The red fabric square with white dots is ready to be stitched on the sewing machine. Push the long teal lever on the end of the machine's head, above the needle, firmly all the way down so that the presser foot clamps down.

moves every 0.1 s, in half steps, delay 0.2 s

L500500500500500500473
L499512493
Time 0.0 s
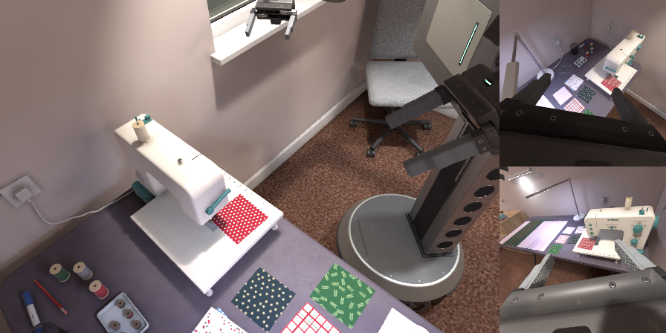C548 R507618482471533410405501531110e573622576 L546582329417556499514522596110e644562289

L501532482502498496460e500530490
L498556471504498495460e500548487
L495572464502496493469e498562481
L491584462504496492460e495566484
L484596467504496492470e509542493
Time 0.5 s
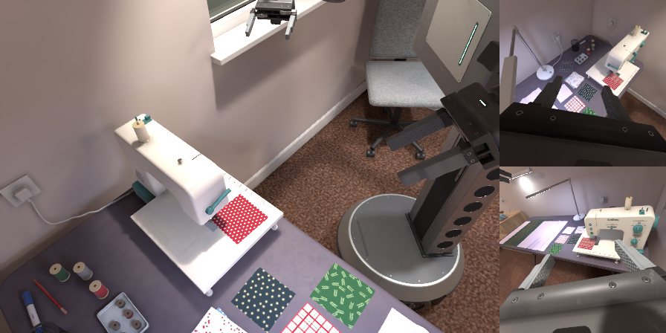C548 R507618482471533410405501531110e573622576 L545590325418558499514521597064e643568287

L478606474504496489460e509524495
L470612488504496489472e481530495
L458610502504496489500
L446604522504496489500
L439598535504494489500
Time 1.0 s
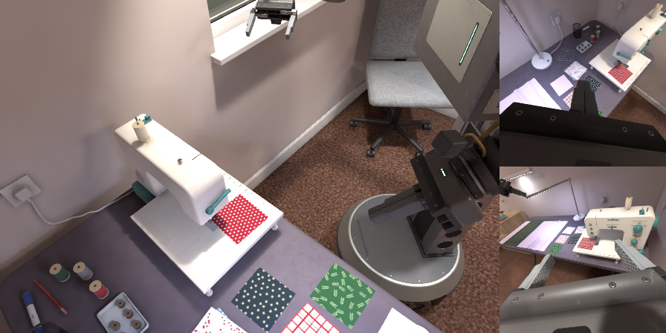C548 R507618482471533410405501531110e573622576 L540615319423564499512516598000e642579284

L434586552505494491500e358618516
L432574563504494489500e356584533
L432558573503496490500e368544539
L430552580503496490500e373516548
L430550582504494489500e380500551
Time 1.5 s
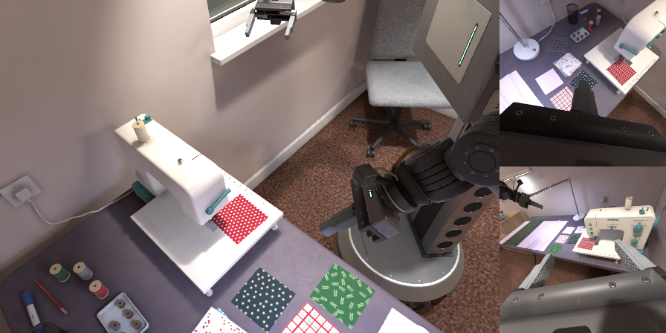C548 R506618481471533410405501531110e573622576 L524636330429571499510511599000e613603286

L429546585504494489500e385494554
L432542586505496491500e395486564
L432538586505496491500e404478565
L432534588505496491500e407468570
L432532588505496491500e412466576
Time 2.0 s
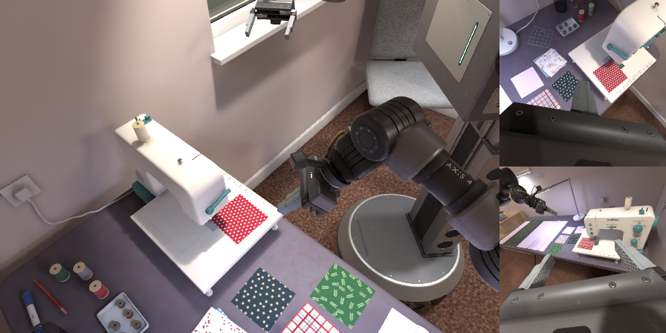C548 R506618482471533410405501531110e573622576 L506648351436577500507506600000e583604299

R501500502 L433534590504496489500e414458582
L432532588504496489500e421470587
L439526581504496492500e434486584
L450526569505496494500e448504571
L464522551504498495500
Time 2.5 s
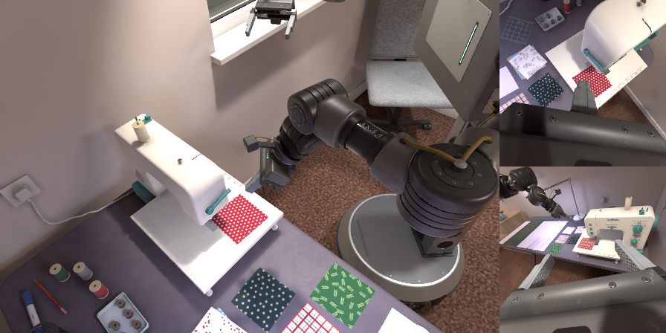C548 R506617482471533410405501531110e573622576 L488656372443582500504503600000e561595318

L471512538505498496500
L486508521
hold
L500500500500500500500
hold
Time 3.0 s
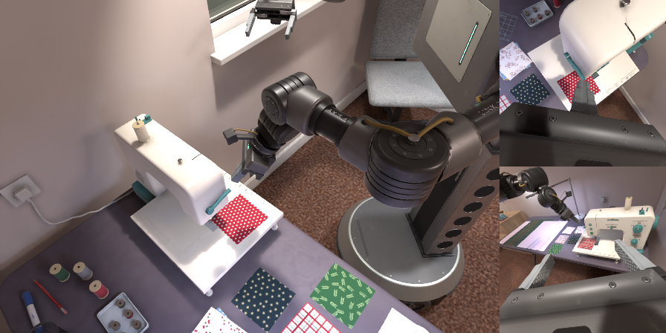C548 R506618482471533410405501531110e573622576 L481660382446584501502500600000e552596331

hold
L488514494
L474528490
L471542489
L478546492
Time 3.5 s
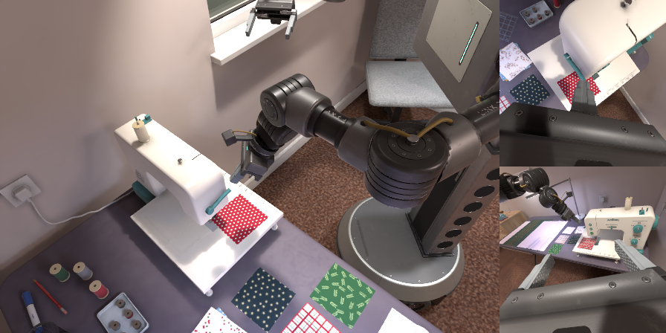C548 R507618482471533410405501531110e573622576 L479661382446584501502500600000e552596331

L490548497
L501546502
L506548505
L504550502
L499550498
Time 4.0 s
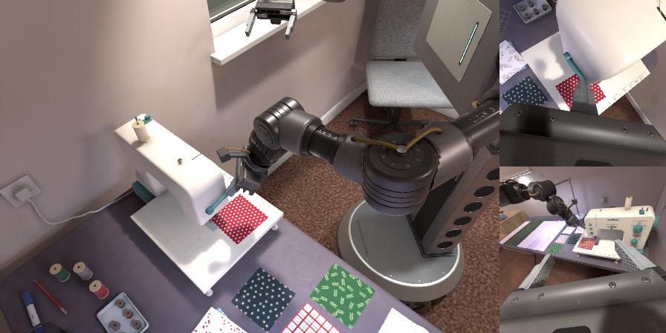C548 R507618482471533410405501531110e573622576 L476673381446584501502500600000e552603333

L494546495
L494536495
L494524495
L498512497
L498506497
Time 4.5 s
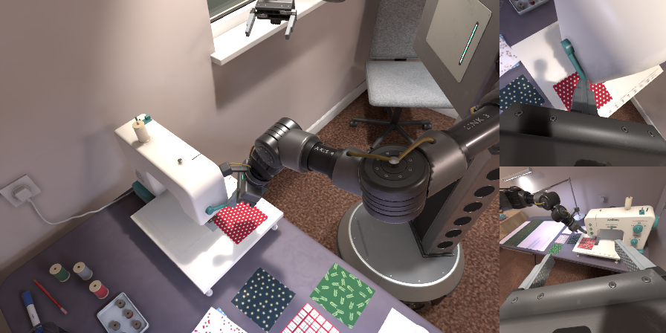C548 R506618482471533410405501531110e573622576 L475684380446584501502500600000e553610334

hold
hold
L506490495
L519470492499500498528
L536438487500500500500
L551416481500500500540
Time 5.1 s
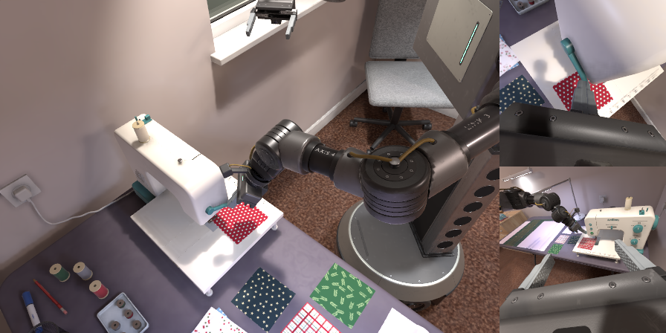C548 R507618482471533410405501531110e573622576 L476684380445584501502500600000e553610333

L559406472500500500540
L559410469500500500540
L555418467500500500540e525438458
Re500502500 L548430470499500498540e525428463
L539444475499500498540e520432474
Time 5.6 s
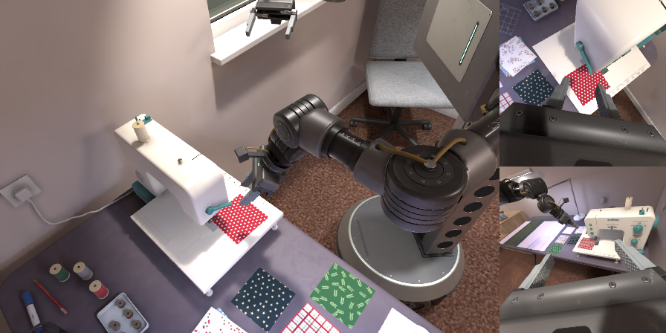C548 R507618482471533410405501531110e573622576 L487665375445583501502500600055e558600323

L529456482e518442481
L520480490e511470489
Le505484496
hold
L500502500
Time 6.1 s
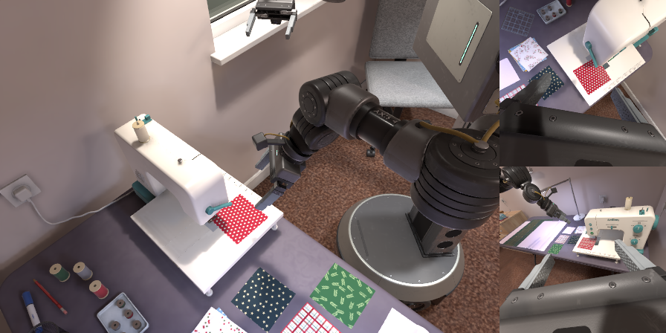C548 R507618482471533410405501531110e573622576 L496652369445583501502500600110e563586316

hold
hold
hold
hold
hold
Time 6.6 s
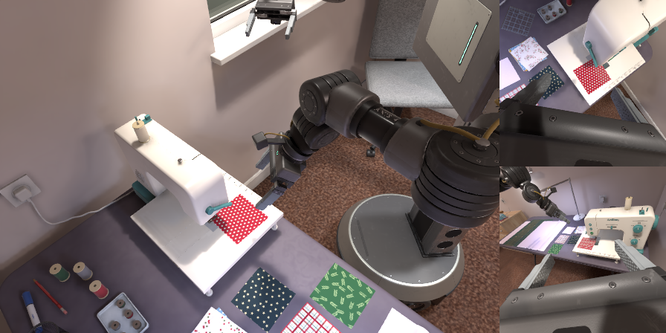C548 R507618482471533410405501531110e573622576 L496652369445584501502500600110e563586316

hold
hold
hold
hold
hold
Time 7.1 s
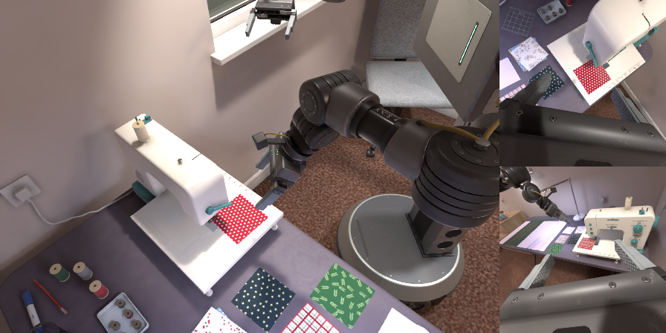C548 R507618482471533410405501531110e573622576 L496652369445584501502500600110e563586316

hold
hold
hold
hold
hold
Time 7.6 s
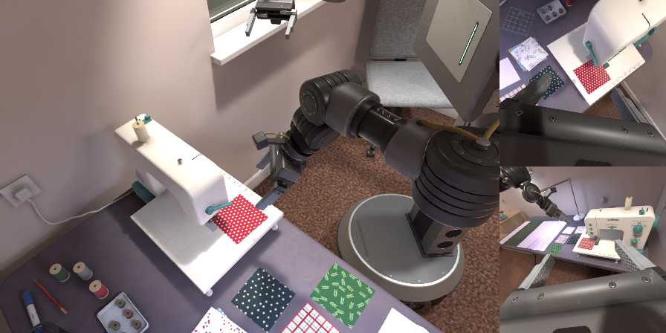C548 R507618482471533410405501531110e573622576 L496652369445584501502500600110e563586316

done
